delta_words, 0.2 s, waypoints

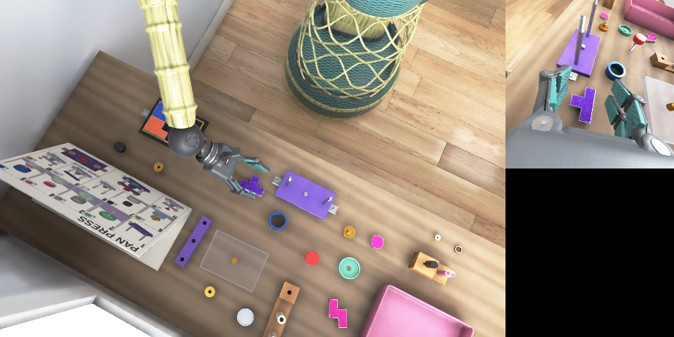R 6 1067 207, 72 61 -33, -41 -1 -91, 69. Camera 1933, 0 98 22, 100 0 0

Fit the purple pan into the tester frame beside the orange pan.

R left 1 down 6 away 1 close 6
